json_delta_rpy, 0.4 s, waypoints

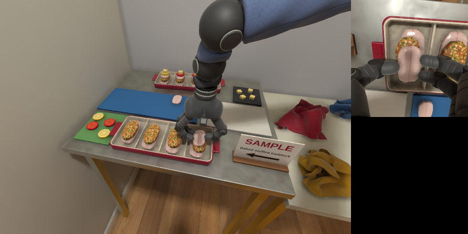R 508 -104 48, -1 0 -100, 24 97 0, 33, tips 0 -29 159, 15 26 160, -15 27 160. Base. Head -2 41. Camera 139 -8 476, 75 -3 -66, -4 -100 0

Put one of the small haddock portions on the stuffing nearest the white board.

{"arm": {"position": {"x": 0.1, "y": 0.0, "z": -1.2}, "grip": 0.24, "thumb": {"thumb_x": 0.0, "thumb_y": -2.2, "thumb_z": 0.2}, "index": {"index_x": 0.0, "index_y": 2.1, "index_z": 0.1}, "middle": {"middle_x": 0.0, "middle_y": 2.1, "middle_z": 0.1}}, "base": {"forward": 0.0, "left": 0.2, "turn_left": 0.0}}
